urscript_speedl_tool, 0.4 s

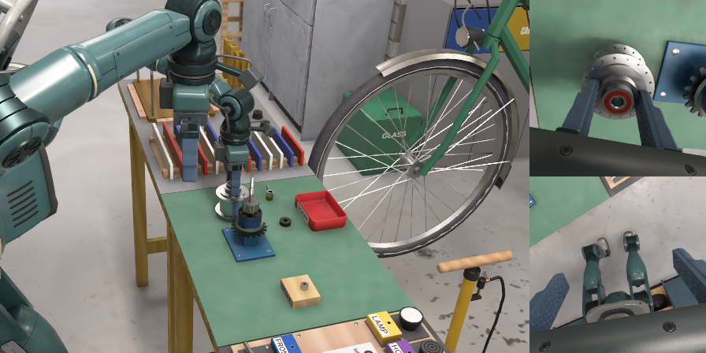R -77 488 859, 0 100 0, 5 0 -100, 110. L -19 822 1305, 0 100 -1, 21 -1 -98, 39. Base. Camera 904, 3 52 85, 100 -7 0

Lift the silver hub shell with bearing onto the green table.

speedl(in_tool([0.000, 0.000, 0.000, 0.00, 0.00, 0.00]), a=5) # right
rq_move(0) # right
speedl(in_tool([-0.001, 0.000, 0.025, 0.00, 0.00, 0.00]), a=5) # left
rq_move(189) # left
set_base([0.000, 0.000, 0.000])
